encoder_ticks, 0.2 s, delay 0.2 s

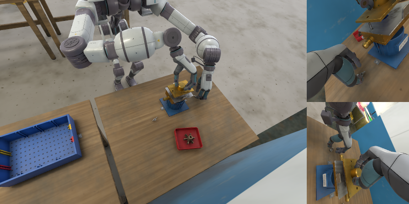R joints 129 27 -78 97 57 -76 21, 852 35 204, 30 -28 -91, 73 68 3, 31, tips 22 33 153, 34 84 155, 9 84 155. L joints 96 41 -46 93 59 -76 13, 877 205 51, 1 0 -100, -91 42 -1, 32, tips 21 -31 153, 33 -83 155, 9 -83 154. Torso joints 282. Base. Camera 1182 -387 823, -41 32 -85, 47 88 10
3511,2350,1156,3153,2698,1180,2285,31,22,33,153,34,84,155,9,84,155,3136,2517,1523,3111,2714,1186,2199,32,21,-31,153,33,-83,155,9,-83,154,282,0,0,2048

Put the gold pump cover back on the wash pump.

3509,2352,1154,3157,2694,1184,2288,16,24,60,145,31,70,151,9,71,150,3134,2516,1521,3112,2710,1186,2201,31,21,-32,153,33,-83,154,9,-83,155,283,0,0,2048
